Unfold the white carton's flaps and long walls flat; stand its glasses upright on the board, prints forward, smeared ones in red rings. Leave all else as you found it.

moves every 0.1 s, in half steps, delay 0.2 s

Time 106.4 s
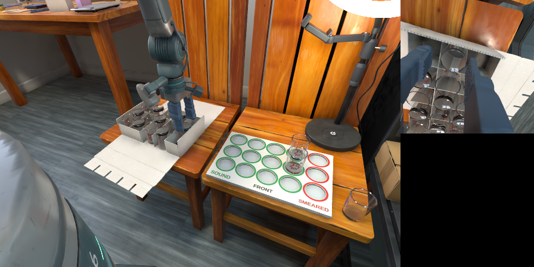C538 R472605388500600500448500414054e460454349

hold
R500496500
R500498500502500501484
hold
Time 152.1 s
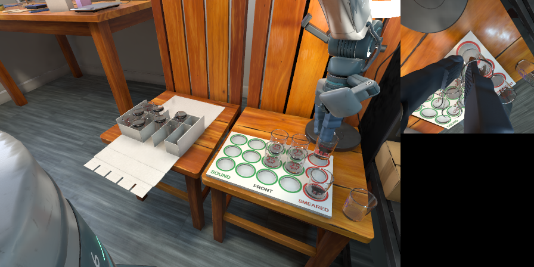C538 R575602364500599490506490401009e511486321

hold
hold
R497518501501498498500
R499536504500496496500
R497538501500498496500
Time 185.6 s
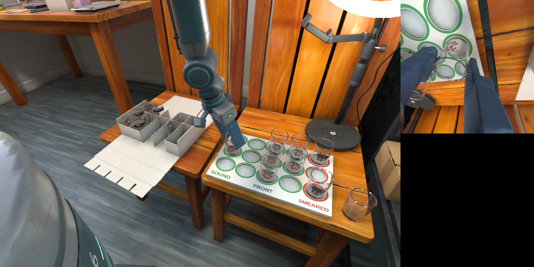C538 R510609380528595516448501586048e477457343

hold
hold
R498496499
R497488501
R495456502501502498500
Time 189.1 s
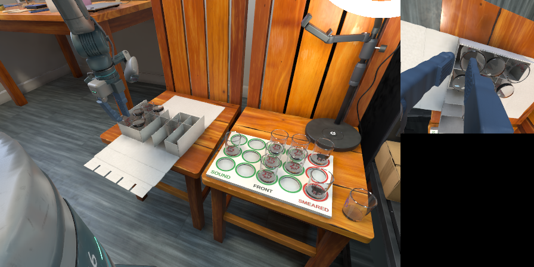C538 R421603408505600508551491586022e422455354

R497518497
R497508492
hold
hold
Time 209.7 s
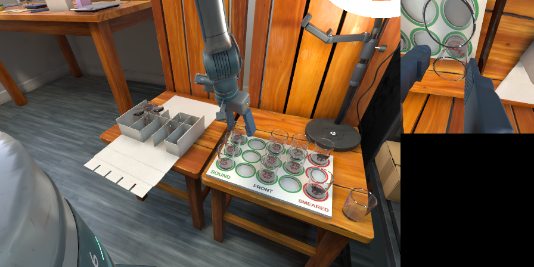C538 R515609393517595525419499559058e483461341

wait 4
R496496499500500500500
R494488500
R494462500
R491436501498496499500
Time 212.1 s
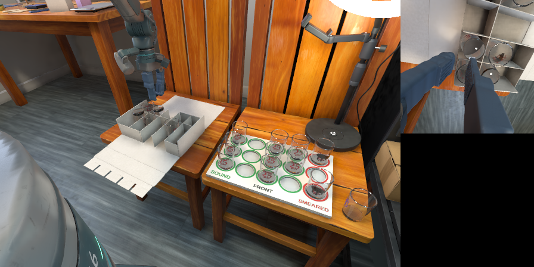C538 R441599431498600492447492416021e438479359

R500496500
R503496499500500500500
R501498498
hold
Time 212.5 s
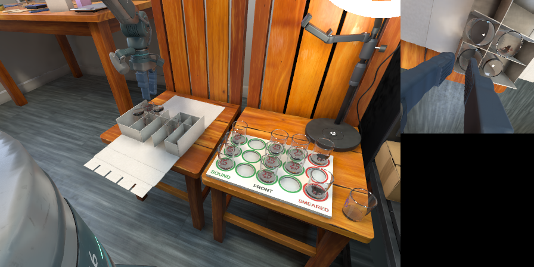C538 R436599434496600492457490410021e436483359

R499498497
R499516497
R499540497
R499548497
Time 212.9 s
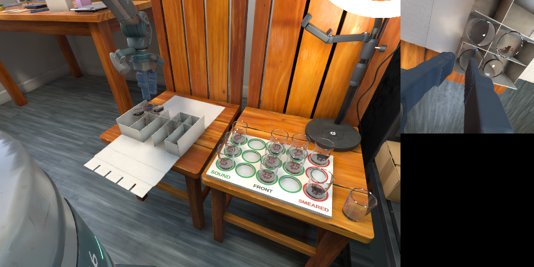C538 R436599434496600491457490410021e436484359

R501540498
R502522501
R504510501
R501498503
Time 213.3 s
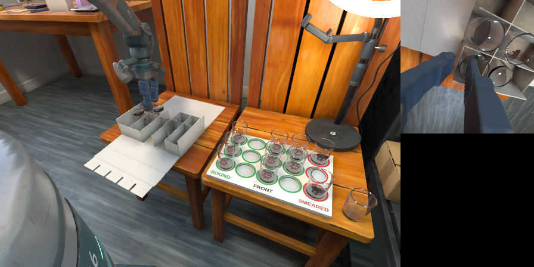C538 R436608434496599491457490410021e435494359

hold
hold
R501496498503500499486
hold
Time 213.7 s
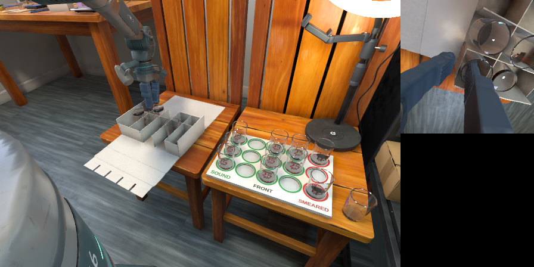C538 R437610435496599491457490410021e436497359

hold
hold
hold
hold
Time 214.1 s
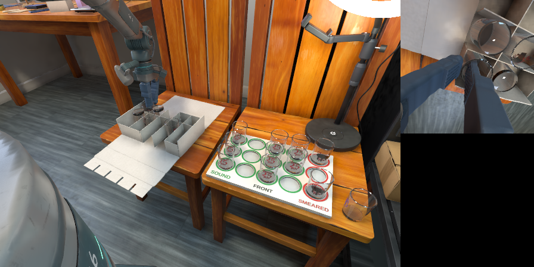C538 R437610435496600492457491410009e436495359

R499498497500500500497
hold
hold
R499462497
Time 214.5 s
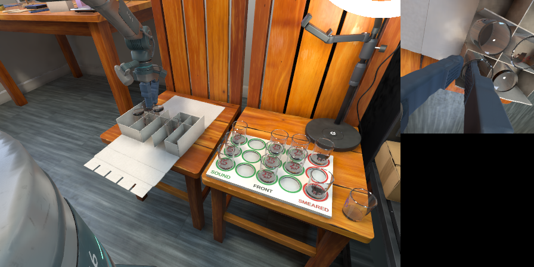C538 R437610435496600492457491410008e436496359

R499424497
R498394499
R502390494498504499500
R515392484496516499500
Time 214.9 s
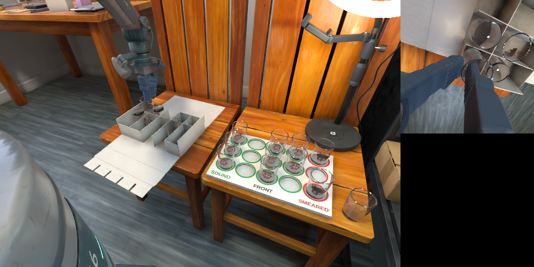C538 R437603435496600492457491410008e436488359

R534406468494532498500
R560442443493556495500
R580478423490578492500
R591500412491590490500
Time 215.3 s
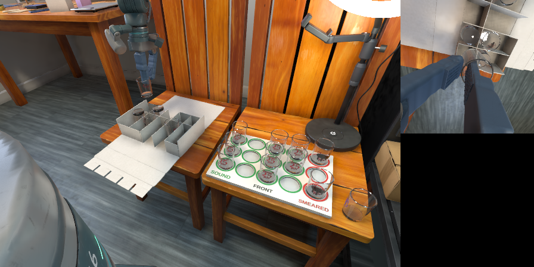C538 R442580431496599491443490419008e437467357

R593502413493592489500
R593502413494592487500
R591504412494594487500
R591506412494594487500
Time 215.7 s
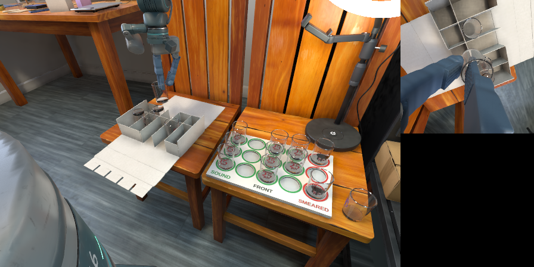C538 R461580413496599488405492471008e448453352

R592504415496594488500
R592504415498596489500
R592504415499596487500
R592504415500596487500
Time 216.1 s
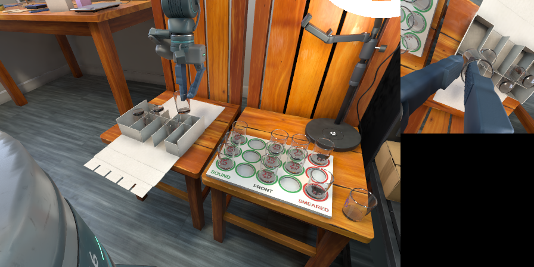C538 R481582395495599488408500540008e461446346

R591504417500598487500
R591504417502598488500
R591504417502598488500
R591504417504596489500
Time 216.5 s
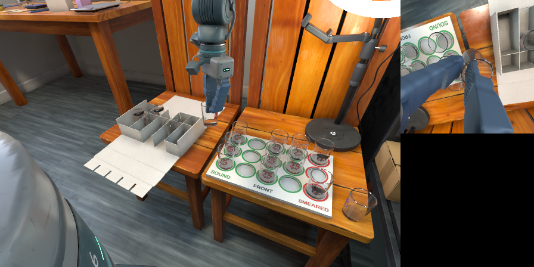C538 R500584377496600492458506591008e475441337

R591504419504596489500
R592504419506598489500
R592504419508598490500
R591504419511596489500
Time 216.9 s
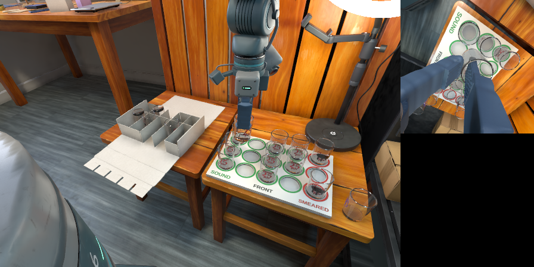C538 R520585360499600497528503596008e488439327

R587510422511592489500
R573532438508576490500
R551556455507554494500
R526568478503528497500
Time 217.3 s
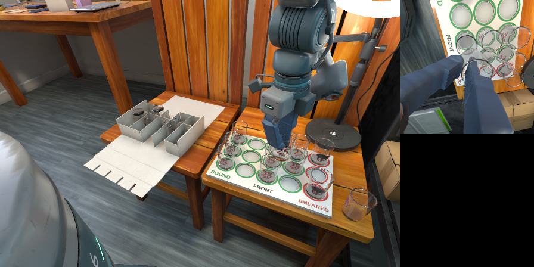C538 R539588343506600504583493555008e500438315

R508560495
R497536501
R497510501
hold
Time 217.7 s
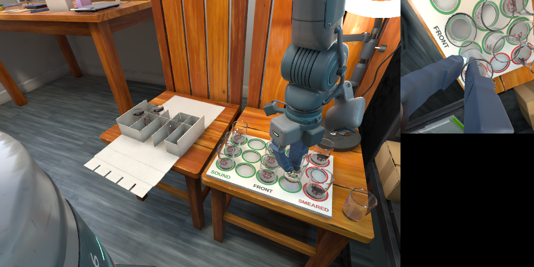C538 R544601339508600504592491539008e507449313

hold
R503518499
R504536500499500497500
R503536499
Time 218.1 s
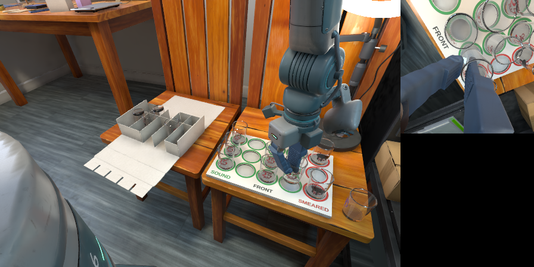C538 R544602339509600504591490540008e507450314

R500520500
hold
hold
hold
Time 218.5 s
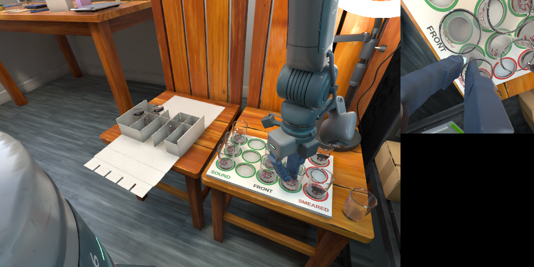C538 R545609339510599504591490540008e509456315

hold
R500500500500500500509
hold
hold
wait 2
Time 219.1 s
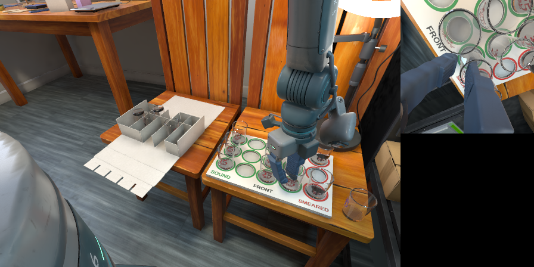C538 R545609339509599504591490540017e509457315

hold
R502494501
R504486501
R504460501
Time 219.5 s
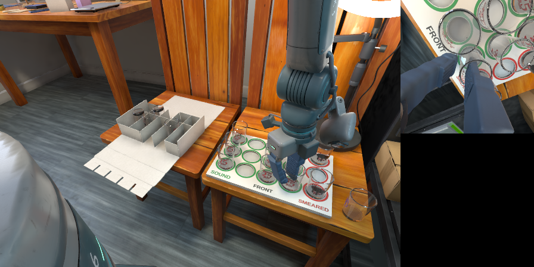C538 R545609339510599504591490540017e509457315

R494434504500494500500
R465434525497476503500
R434454550492456505500
R414478568491442507500
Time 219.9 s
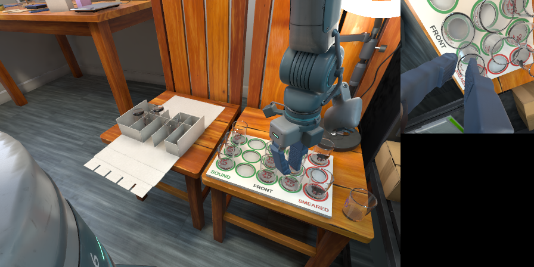C538 R544600341509599504590490543017e507451314

R407490576491436507500
R403496575491434507500
R403498575493432508500
R403498575495434507500
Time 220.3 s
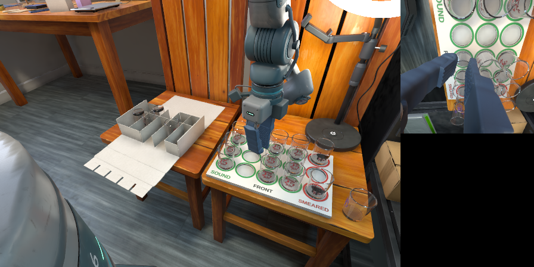C538 R526596355504600499564498577017e496445324

R403498575495434507500
R405496575495434507500
R405496575498434506500
R405496577500434506500
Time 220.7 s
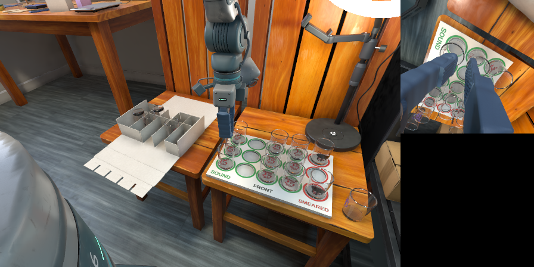C538 R506596372501600495520504598017e483447335

R405496575500436506500
R407496576500436504500
R406496578502438505504
R406498578502438505500
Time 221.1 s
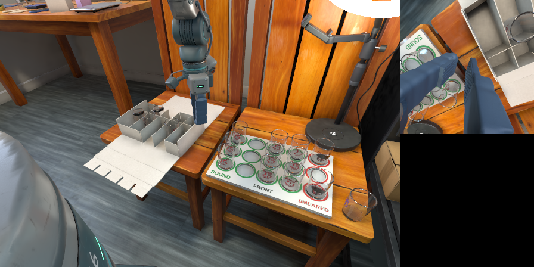C538 R488595386500600494477506597017e468449345

R405500575503438503515
R405502575505438504500
R406502578505440504514
R407504576505442504500
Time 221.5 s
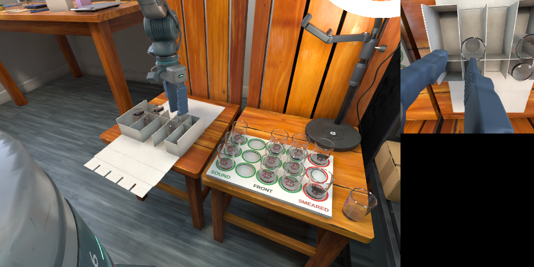C538 R468596403501600494436505576032e454454351

R410504575507444503508
R425504564507452503500
R444502545506466502500
R470500523504482501500
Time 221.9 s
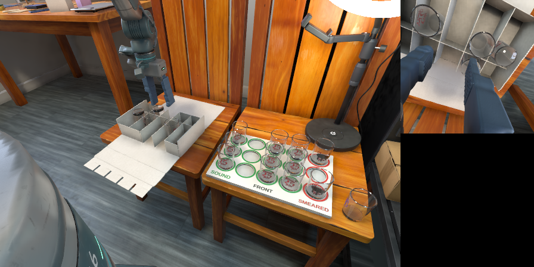C538 R446597421501600498407501538054e441462356

hold
hold
hold
hold
